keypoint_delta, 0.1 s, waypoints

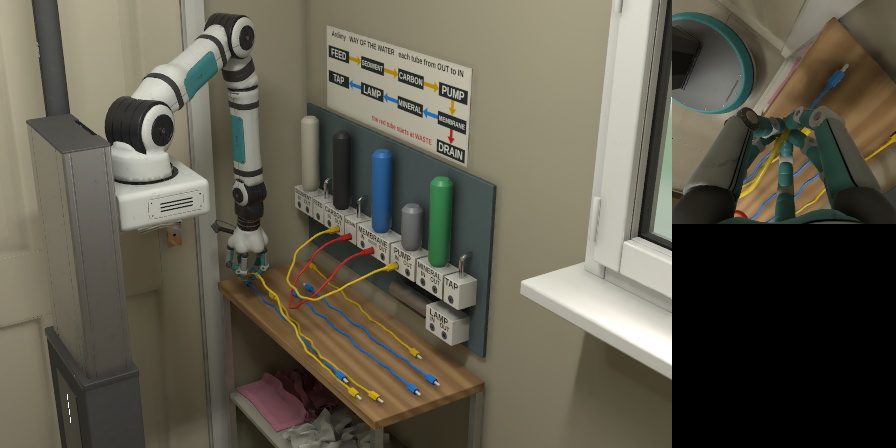R -242 1071 2261, -7 99 12, 97 4 23, 10, tips 0 -11 142, 16 -6 144, 6 11 143, -6 14 144, -13 -7 144. Base. Camera 1956, 0 38 93, 100 1 0

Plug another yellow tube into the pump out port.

R497479503505501500497501498t500517489i475509482m484473474r514469475l527519475 B500500500
